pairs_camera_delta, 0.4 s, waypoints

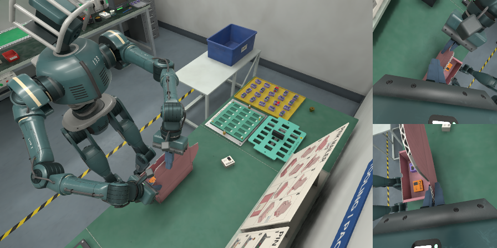R -111 242 889, 47 14 87, 75 47 -48, 3. L -62 147 822, -8 88 46, -93 -23 28, 0. Base. Camera 1755, -6 -67 -74

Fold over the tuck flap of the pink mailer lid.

R: position x=-1 y=-1 z=+0 rotation rx=+0.0 ry=+0.4 rz=+0.2 grip=-3 | L: position x=-14 y=-9 z=+9 | base forward=+0 left=+0 turn_left=+0.0
